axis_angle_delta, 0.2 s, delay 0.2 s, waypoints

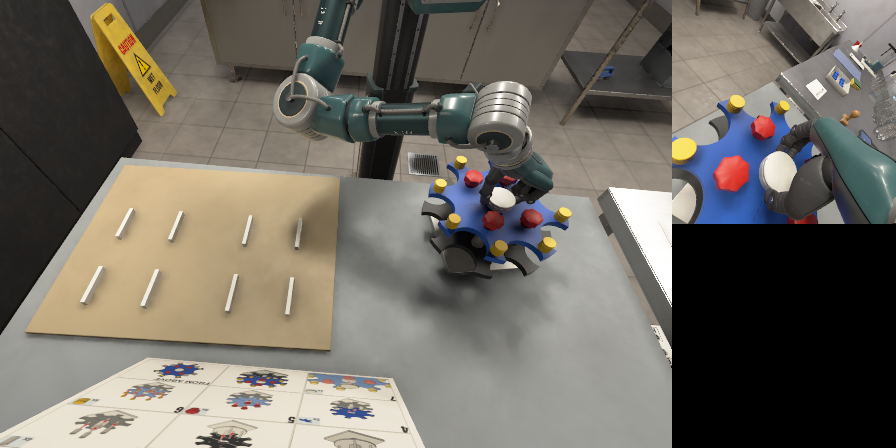R 462 39 148, 0 0 -100, 0 100 0, 45, tips 16 15 124, 24 75 125, 7 76 125, -10 43 56, -22 42 51. Base. Camera 808 -357 611, -58 13 -81, 17 98 4

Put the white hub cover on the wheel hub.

position: 0.0 0.0 0.0; rotation: -0.59 0.78 -0.22 0.1; gripper: 4.7; thumb: 0.0 -0.2 0.0; index: -0.1 0.1 0.0; middle: 0.0 0.1 0.0; ring: 0.0 -0.1 0.1; little: 0.1 0.0 0.1
base: 0.0 0.0 0.0
